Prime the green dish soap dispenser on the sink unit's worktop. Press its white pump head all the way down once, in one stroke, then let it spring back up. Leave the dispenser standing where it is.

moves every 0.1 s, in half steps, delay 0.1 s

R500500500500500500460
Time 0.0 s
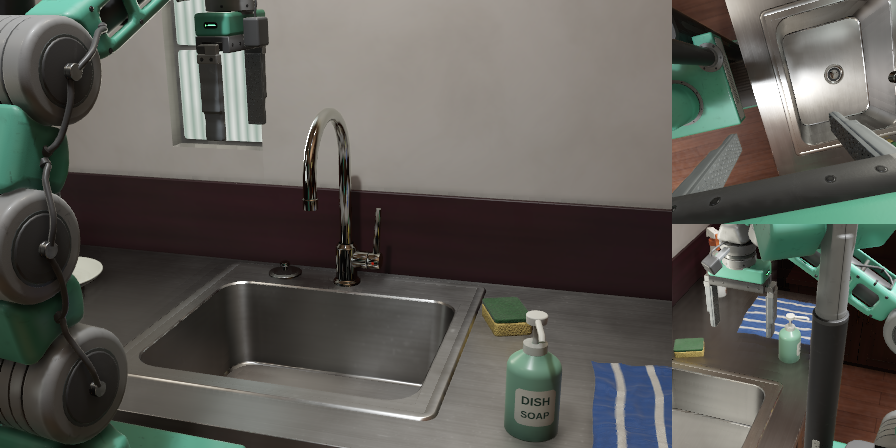C518 R462555511500600500534500594110e424525436

R515504496502498500460
R539510488504496497460
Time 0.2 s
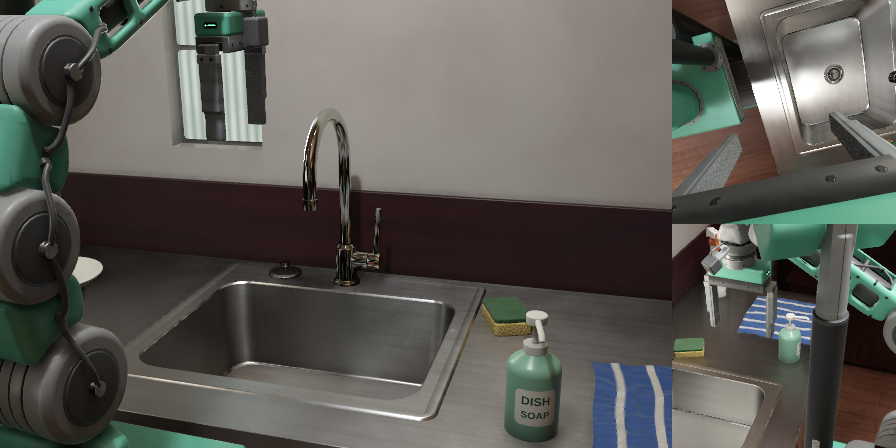C518 R463555511500600500534500594110e424525436

R565516478505494495500
R586522468507490493500
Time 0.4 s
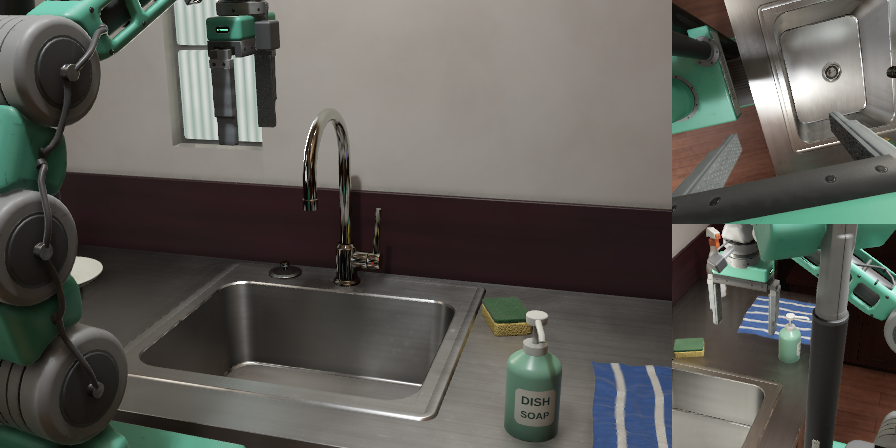C518 R467556510501600502532498595109e424525435

R596526467509486491460
R602530464508486489460
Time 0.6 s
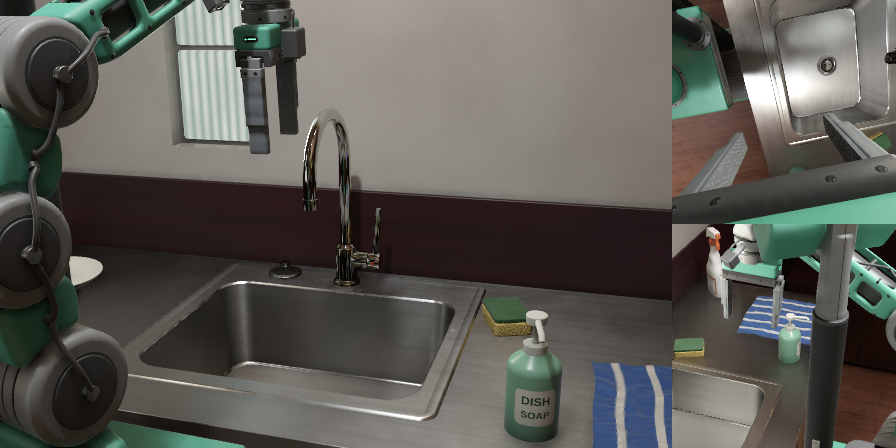C518 R477559506503600505528494596091e424525434

R602532464506486487460
R602534466504484485460
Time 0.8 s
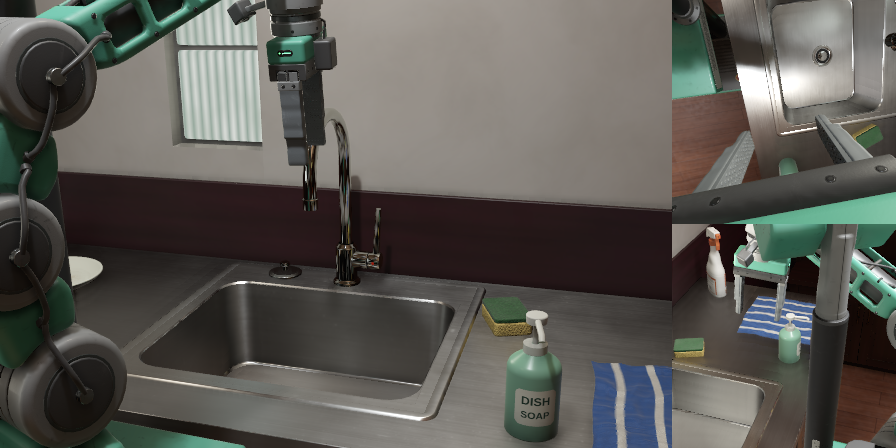C518 R488562503506599509523490597073e424526433

R602534466501482484460
R602536464501480484460
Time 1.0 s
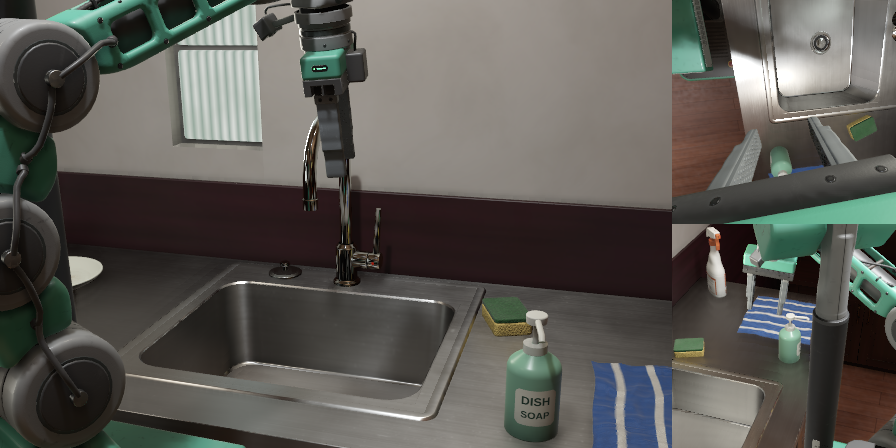C518 R501567498512599510514488598051e425526434

R603540461501478484460
R601540462501478484460
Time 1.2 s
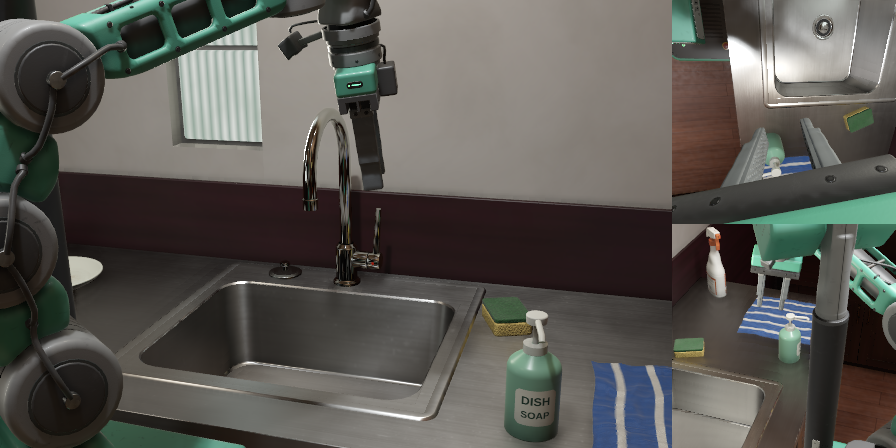C518 R509570496515598511508487599037e426526434

R603544461499478482467
R600546464497476480500
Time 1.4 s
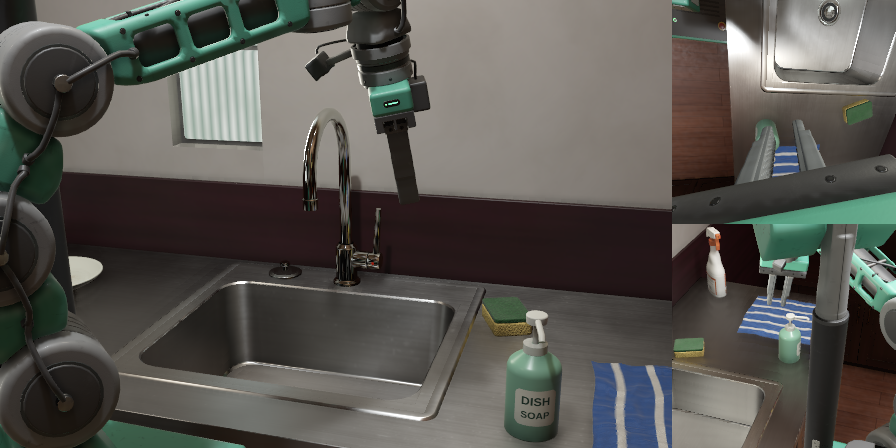C518 R522576491521597513497487599015e430528435

R596552467495474481500
R592556467493474481500
